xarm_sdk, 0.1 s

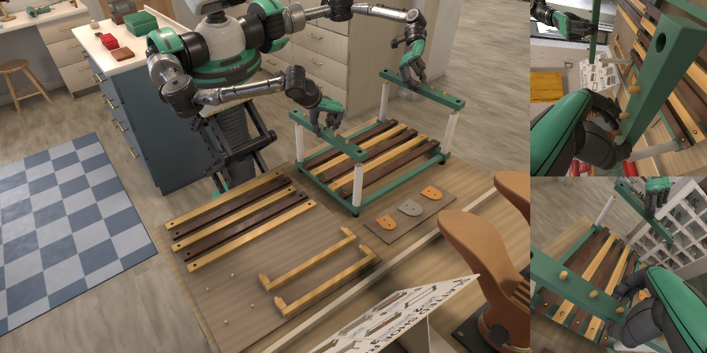R 569 44 250, 0 0 -100, 0 100 0, 25, tips 15 26 124, 24 65 126, 6 66 125, -10 43 56, -22 42 51. L 571 443 253, 66 5 -75, -10 100 -2, 24, tips 15 -28 124, 23 -67 125, 6 -66 125, -10 -44 56, -22 -42 50. Base. Camera 1251 -520 839, -68 35 -65, 53 84 -11
right.set_servo_cartesian([569.3, 43.7, 250.2, 179.9, 0.0, -179.7])
right.set_gripper_position(217)
right.move_thumb(15.0, 25.7, 124.2)
right.move_index(24.1, 64.8, 125.7)
right.move_middle(5.8, 65.6, 124.7)
right.move_ring(-9.9, 42.8, 56.1)
right.move_little(-21.8, 41.8, 50.8)
left.set_servo_cartesian([570.5, 443.5, 253.2, -178.2, 41.3, -173.3])
left.set_gripper_position(210)
left.move_thumb(15.3, -27.8, 124.2)
left.move_index(23.2, -66.8, 125.3)
left.move_middle(6.4, -66.1, 125.0)
left.move_ring(-10.2, -43.5, 55.7)
left.move_little(-22.2, -42.1, 50.5)
base.move(0.0, 0.0, 0.0)

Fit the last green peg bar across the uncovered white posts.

right.set_servo_cartesian([567.3, 47.6, 251.7, 180.0, 0.1, -179.7])
right.set_gripper_position(89)
right.move_thumb(17.4, 47.5, 117.3)
right.move_index(22.1, 52.5, 121.7)
right.move_middle(5.4, 57.2, 121.6)
right.move_ring(-10.2, 42.2, 56.0)
right.move_little(-21.4, 41.9, 50.7)
left.set_servo_cartesian([568.6, 447.4, 253.0, -178.0, 41.4, -173.0])
left.set_gripper_position(77)
left.move_thumb(16.2, -47.6, 118.0)
left.move_index(21.8, -56.8, 122.4)
left.move_middle(6.0, -55.2, 120.8)
left.move_ring(-10.3, -43.7, 55.6)
left.move_little(-21.8, -42.1, 50.4)
